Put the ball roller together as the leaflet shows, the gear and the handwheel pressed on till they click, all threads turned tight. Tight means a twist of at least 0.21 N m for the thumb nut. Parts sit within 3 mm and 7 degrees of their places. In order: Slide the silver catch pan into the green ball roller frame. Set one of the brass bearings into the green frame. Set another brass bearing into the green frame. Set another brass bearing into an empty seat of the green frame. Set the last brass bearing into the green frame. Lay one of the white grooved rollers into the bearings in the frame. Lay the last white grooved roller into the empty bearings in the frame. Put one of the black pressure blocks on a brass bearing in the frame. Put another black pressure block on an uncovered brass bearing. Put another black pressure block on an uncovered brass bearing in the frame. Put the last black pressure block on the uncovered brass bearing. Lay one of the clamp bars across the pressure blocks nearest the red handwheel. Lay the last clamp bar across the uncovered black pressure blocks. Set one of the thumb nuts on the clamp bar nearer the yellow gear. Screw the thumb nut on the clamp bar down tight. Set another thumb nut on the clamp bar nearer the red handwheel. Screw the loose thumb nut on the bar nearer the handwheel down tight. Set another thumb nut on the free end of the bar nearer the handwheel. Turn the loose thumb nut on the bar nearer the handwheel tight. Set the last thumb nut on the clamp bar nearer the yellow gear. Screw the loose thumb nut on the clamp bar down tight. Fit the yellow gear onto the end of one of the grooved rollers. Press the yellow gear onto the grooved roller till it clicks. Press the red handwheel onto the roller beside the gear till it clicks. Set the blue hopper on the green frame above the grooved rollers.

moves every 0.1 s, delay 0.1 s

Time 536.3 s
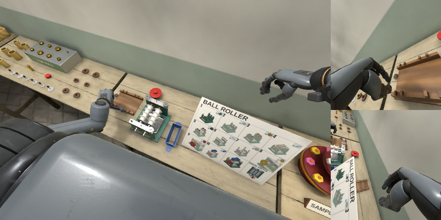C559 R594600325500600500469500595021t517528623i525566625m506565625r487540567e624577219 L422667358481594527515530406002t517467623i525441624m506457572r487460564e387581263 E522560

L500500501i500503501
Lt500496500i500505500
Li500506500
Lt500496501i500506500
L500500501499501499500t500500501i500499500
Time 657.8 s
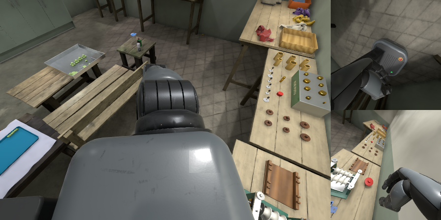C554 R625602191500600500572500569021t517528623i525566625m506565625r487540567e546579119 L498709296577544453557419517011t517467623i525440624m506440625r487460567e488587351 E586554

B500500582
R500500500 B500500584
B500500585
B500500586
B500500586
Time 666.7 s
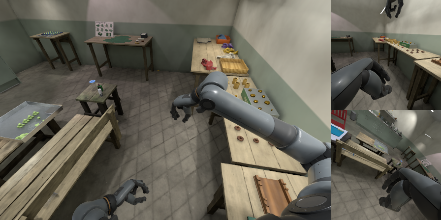C541 R516607358500600500416500555021t517528623i525566625m506565625r487540567e606584294 L481662301573569503489515402011t517467623i525440624m506440625r487460567e419617192 E483541

L512468507498497482500e506502500
L510471506499497484500e505502500
L507475505499498487500e504502500
L505479503499499489500e504502500
L503483503500499491500
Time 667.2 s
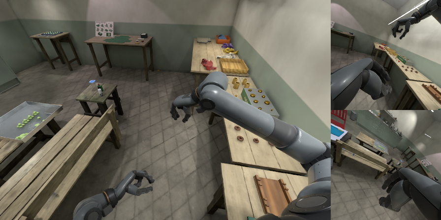C541 R516607358500600500416500555021t517528623i525566625m506565625r487540567e606584294 L486646305589546505498515401011t517467623i525440624m506440625r487460567e422618192 E483541

L502488502500499494500
L501493501500500497500
hold
L500500500
hold
hold
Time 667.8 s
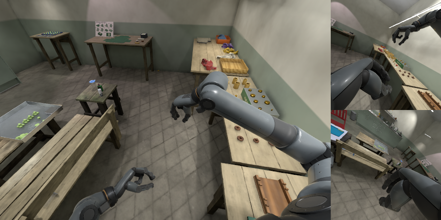C541 R516607358500600500416500555021t517528623i525566625m506565625r487540567e607584294 L487642305591541506500515401011t517467623i525440624m506440625r487460567e422619192 E483541

hold
B502500500
B505500499
B509500498
B513500497
B517500496
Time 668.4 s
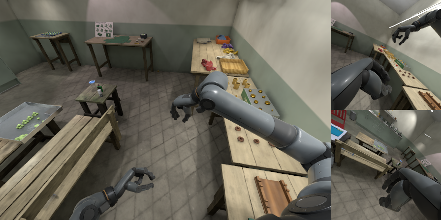C541 R516607358500600501416500555021t517528623i525566625m506565625r487540567e607584294 L487642305591541506500515401011t517467623i525440624m506440625r487460567e423619192 E483541

B521500496
B524500495
B527500495
B531500494
B534500493
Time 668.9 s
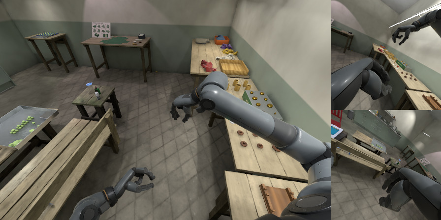C541 R516607358500600501416500555021t517528623i525566625m506565625r487540567e606584295 L487642305591541506500515401011t517467623i525440624m506440625r487460567e422619193 E483541

B538500492
B541500492
B544500491
B547499491
B550499490
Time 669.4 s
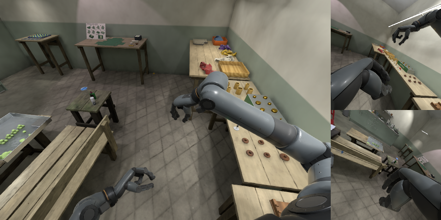C541 R516607358500600500416500555021t517528623i525566625m506565625r487540567e607584294 L487642305591541506500515401011t517467623i525440624m506440625r487460567e422619193 E483541

B553499491
B555500492
B558499491
B560499488
B562499488
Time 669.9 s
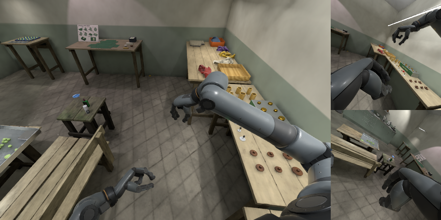C541 R516607358500600500416500555021t517528623i525566625m506565625r487540567e607584294 L487642305591541506500515401011t517467623i525440624m506440625r487460567e423619192 E483541

B565499490
B567499489
B568499487
B569499488
B571499487
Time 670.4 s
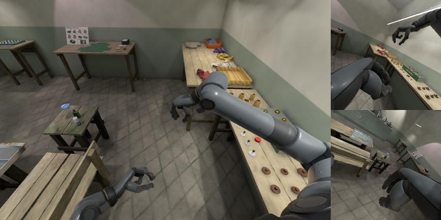C541 R516607358500600500416500555021t517528623i525566625m506565625r487540567e607584294 L487642305591541506500515401011t517467623i525440624m506440625r487460567e423619192 E483541

B572499487
B573499487
B573499487
B575499487
B575499487
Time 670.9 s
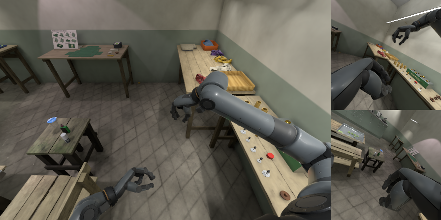C541 R516607358500600500416500555021t517528623i525566625m506565625r487540567e608584291 L487642305591541506500515401011t517467623i525440624m506440625r487460567e424619188 E483541

B575499487
B575499486
B575499486
B575499486
B574499487
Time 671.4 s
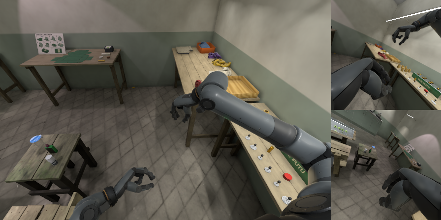C541 R516607358500600500416500555021t517528623i525566625m506565625r487540567e607584291 L487642305591541506499515401011t517467623i525440624m506440625r487460567e424619188 E483541

B574499487
B573499487
B571499487
B570499487
B569499487
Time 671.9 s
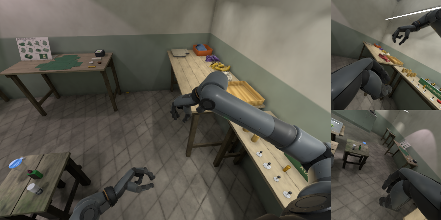C541 R516607358500600500416500555021t517528623i525566625m506565625r487540567e607584294 L487643305591541506499515401011t517467623i525440624m506440625r487460567e422619192 E483541

B568499488
B565499489
B563499489
B562499489
B559499490
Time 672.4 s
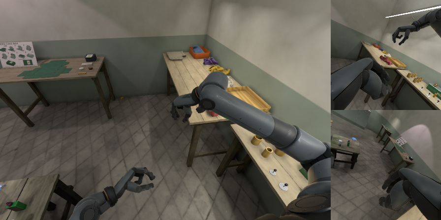C541 R516607358500600500416500555021t517528623i525566625m506565625r487540567e607584294 L487642305591541506499515401011t517467623i525440624m506440625r487460567e422619192 E483541

B557499490
B555499491
B552499491
B549499492
B545500493
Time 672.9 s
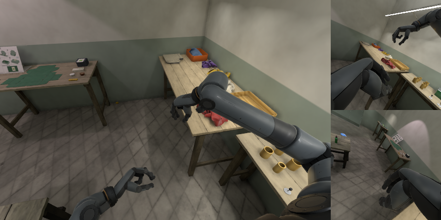C541 R516607358500600500416500555021t517528623i525566625m506565625r487540567e607584294 L487643305591541506499515401011t517467623i525440624m506440625r487460567e423619192 E483541

B543500494
B540500493
B536499492
B533500493
B530500495
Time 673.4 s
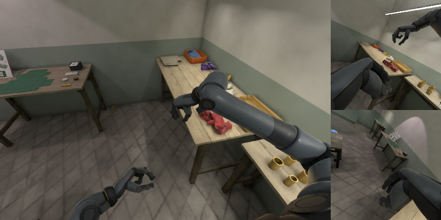C541 R516607358500600500416500555021t517528623i525566625m506565625r487540567e607584294 L487643305591541506499515401011t517467623i525440624m506440625r487460567e423619192 E483541

B526500496
B522500495
B519500496
B515500496
B512500497
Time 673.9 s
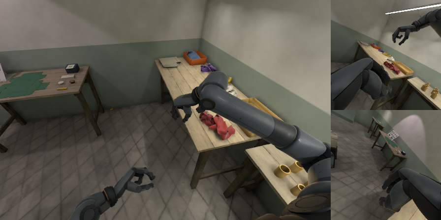C541 R516607358500600500416500555021t517528623i525566625m506565625r487540567e607584293 L487643305591541506499515401011t517467623i525440624m506440625r487460567e423619191 E483541

B508500497
B504500498
B502500499
B505500499
B510500499
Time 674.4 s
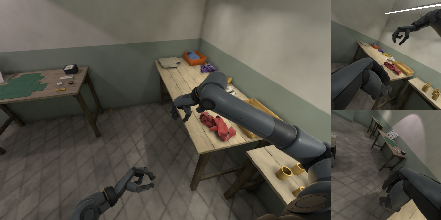C540 R516607358500600501416500554021t517528623i525566625m506565625r487540567e606584295 L487642306591541506500515401011t517467623i525440624m506440625r487460567e422619193 E483541

B516500500
B522500501
B528500501
B533500502
B537500502
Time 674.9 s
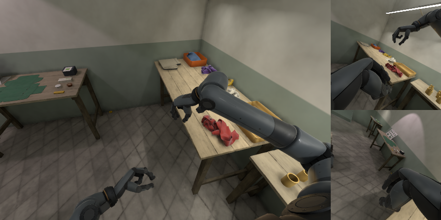C541 R516607358500600501416500555021t517528623i525566625m506565625r487540567e607584292 L487642305591541506500515401011t517467623i525440624m506440625r487460567e423619191 E483541

B542500502
B547500502
B551500501
B555500501
B558500501
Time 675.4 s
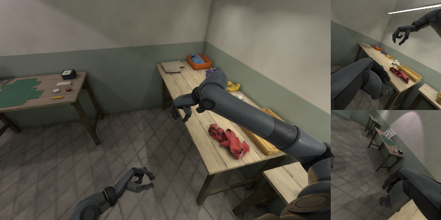C541 R516607358500600501416500555021t517528623i525566625m506565625r487540567e606584294 L487642305591541506500515401011t517467623i525440624m506440625r487460567e422619192 E483541

B561500501
B564500500
B567500500
B569500500
B571500501
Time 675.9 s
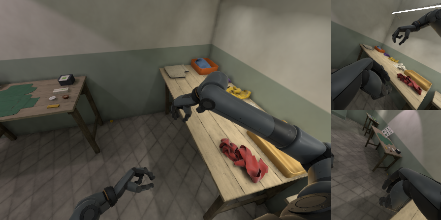C541 R516607358500600500416500555021t517528623i525566625m506565625r487540567e606584294 L487642305591541506500515401011t517467623i525440624m506440625r487460567e422619192 E483541

B572500501
B573500501
B573500500
B573500500
B572500500
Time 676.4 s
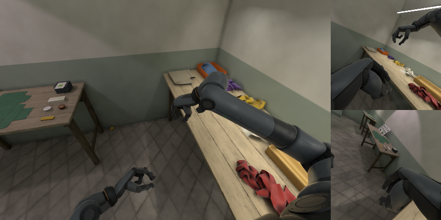C541 R516607358500600500416500555021t517528623i525566625m506565625r487540567e607584294 L487642305591541506500515401011t517467623i525440624m506440625r487460567e422619192 E483541

B572500501
B571500501
B569500501
B566500501
B564500500
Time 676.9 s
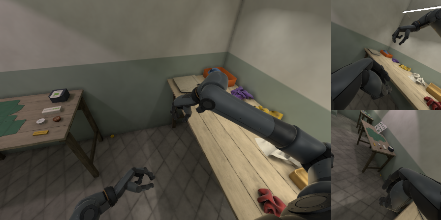C541 R516607358500600500416500555021t517528623i525566625m506565625r487540567e607584294 L487643305591541506499515401011t517467623i525440624m506440625r487460567e422619192 E483541

B561500500
B557500500
B554500501
B550500501
B545500500
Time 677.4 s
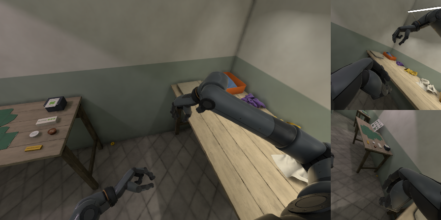C541 R516607358500600500416500555021t517528623i525566625m506565625r487540567e607584294 L487643305591541506499515401011t517467623i525440624m506440625r487460567e422619192 E483541

B541500500
B536500500
B531500500
B526500500
B521500500
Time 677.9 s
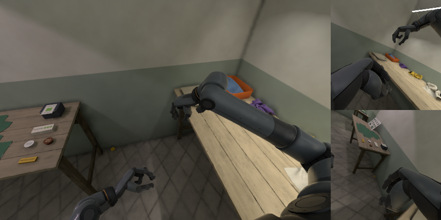C541 R516607358500600500416500555021t517528623i525566625m506565625r487540567e607584294 L487643305591541506499515401011t517467623i525440624m506440625r487460567e422619192 E483541

B515500500
B509500500
B504500500
hold
hold
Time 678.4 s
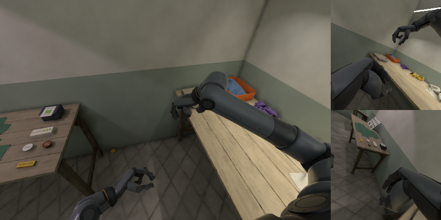C541 R516607358500600500416500555021t517528623i525566625m506565625r487540567e607584294 L487642305591541506499515401011t517467623i525440624m506440625r487460567e422619192 E483541

hold
hold
hold
R494507498501499499500t500498500i500501500m500502500
R488515496502498499500t500497500i500503500m500503500
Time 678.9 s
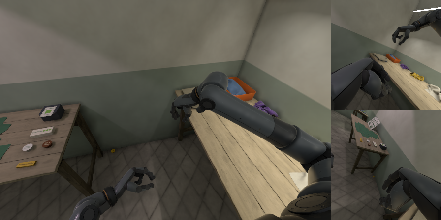C541 R514609357501600501416500554022t517527623i525567625m506566625r487540567e606584294 L487642305591541506500515401011t517467623i525440624m506440625r487460567e422619192 E483541

R484519495503498499500t500495500i500504500m500505500
R482521495503498498500t500497500i500502500m500503500
R482522495503498498500t500495500i500504500m500505500
R481522495503498499500t500498500i500502500m500502500
R481522494503497499500t500495500i501505500m500505500
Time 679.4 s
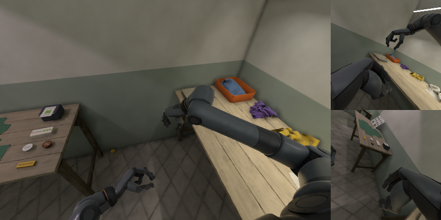C541 R506620355503600506414500551033t517522623i526571625m506572625r487540567e601590295 L487642305591541506500515401011t517467623i525440624m506440625r487460567e422619192 E483541

R482522494503497498500t500498500i500502500m500502500
R482522494503498498500t500494500i501506500m500506500
R482522495504498498500t500498500i500502500m500502500
R482522495504497499500t500494501i501506500m500506500
R482521494503497499500t500498501i500502500m500501500
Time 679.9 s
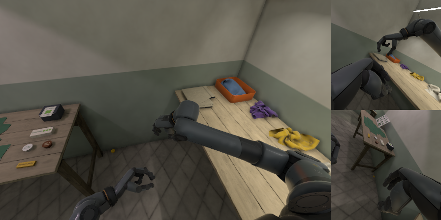C541 R495633351506599513411499545046t517516624i526578625m506578625r487540567e595597296 L487642305591541506500515401011t517467623i525440624m506440625r487460567e422619192 E483541

R482522494503498498500t500493500i501506500m500506500
R482522495503498498500t500499500i500501500m500501500
R483522494503498498500t500494500i501506500m500506500
R483521494503498499500t500498500i500502500m500502500
R485518495502498499500t500494500i501506500m500506500
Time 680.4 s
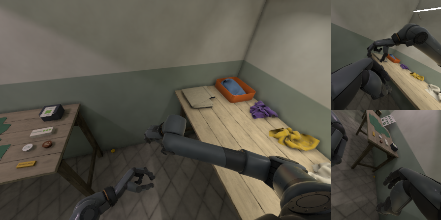C541 R486644349509598519409500542056t517510624i527583625m506583625r487540567e587604296 L487642305591541506500515401011t517467623i525440624m506440625r487460567e422619192 E483541

R489514496502498499500
R494508498
hold
hold
hold
hold
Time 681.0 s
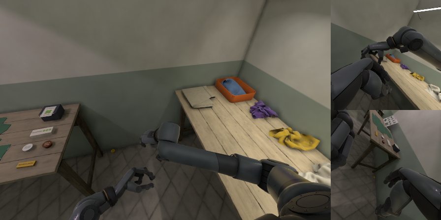C541 R483647348509597521409500541064t517506624i527587625m506587625r487540567e584606295 L487642305591541506500515401011t517467623i525440624m506440625r487460567e422619192 E483541

R501500501
B504500500
B511500499
R500500501 B519500497
B527500495
B535500494
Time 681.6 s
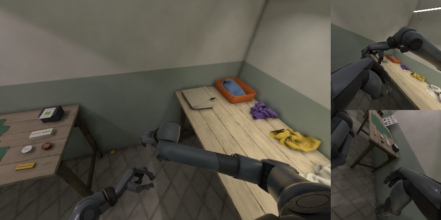C540 R483647348509597521409500541064t517506624i527587625m506587625r487540567e584606296 L487642306591541506500515401011t517467623i525440624m506440625r487460567e422619193 E483541

B542500493
B548500491
B553499490
B557499489
B562499490
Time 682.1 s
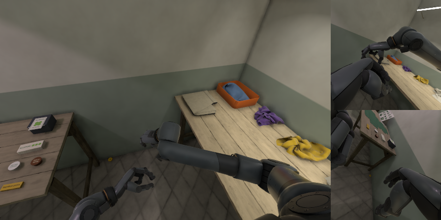C541 R483647348509597521409500541064t517506624i527587625m506587625r487540567e584606296 L487642305591541506500515401011t517467623i525440624m506440625r487460567e422619193 E483541

B565499490
B568499489
B570499488
B570499488
B570499488
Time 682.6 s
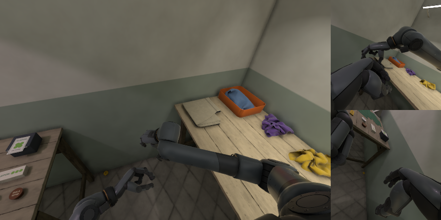C541 R483647348509597521409500541064t517506624i527587625m506587625r487540567e584606299 L487642305591541506500515401011t517467623i525440624m506440625r487460567e421619196 E483541

B569499489
B567499489
B563499489
B560499490
B556500491
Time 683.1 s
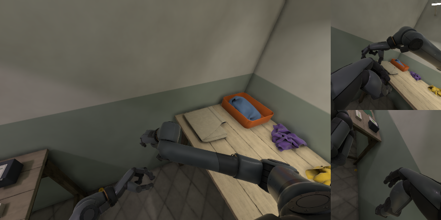C541 R483648348509597520409500541064t517506624i527587625m506587625r487540567e584606298 L487643305591541506499515401011t517467623i525440624m506440625r487460567e421619195 E483541

B550500492
B543500492
R500499498 B537500492
B530500494
B523500496
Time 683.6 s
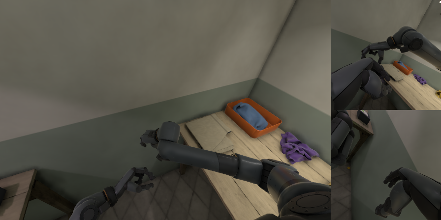C541 R483648347509597520409500541064t517506624i527587625m506587625r487540567e585606295 L487643305591541505499515401011t517467623i525440624m506440625r487460567e423619192 E483541

B515500497
B507500499
B503500503
B503500512
B506500524
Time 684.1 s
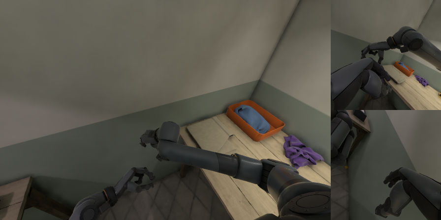C541 R483647348509597520409500541064t517506624i527587625m506587625r487540567e584606296 L487642305591541506499515401011t517467623i525440624m506440625r487460567e422619192 E483541

B510500536
L498501502 B514500546
R498501502 B516501555
R498500500 L498500500 B518501563
B520501568
